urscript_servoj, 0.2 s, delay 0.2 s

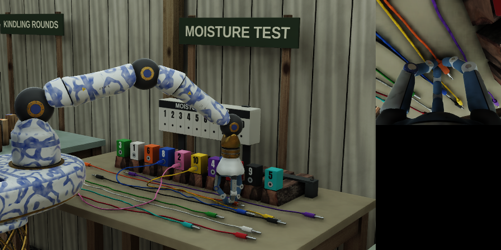R joints 32 69 -8 59 9 53 27, 552 -350 794, 0 0 -100, 39 -92 0, 8, tips 0 -10 146, 14 9 146, -9 2 144. Torso joints 564. Base. Camera -884 -1360 1364, 76 63 -18, 64 -77 1
servoj([0.5527, 1.2012, -0.1318, 1.0303, 0.1506, 0.9215, 0.4795])
rq_move(241)
set_thumb([0.000, -0.010, 0.146])
set_index([0.014, 0.009, 0.146])
set_middle([-0.009, 0.002, 0.144])
set_torso([0.564])
set_base([0.000, 0.000, 0.0000])

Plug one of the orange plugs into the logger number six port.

servoj([0.5494, 1.1889, -0.1344, 1.0408, 0.1423, 0.9234, 0.4681])
rq_move(255)
set_thumb([0.000, 0.000, 0.141])
set_index([0.000, -0.001, 0.138])
set_middle([0.001, -0.001, 0.138])
set_base([0.000, 0.000, -0.0001])
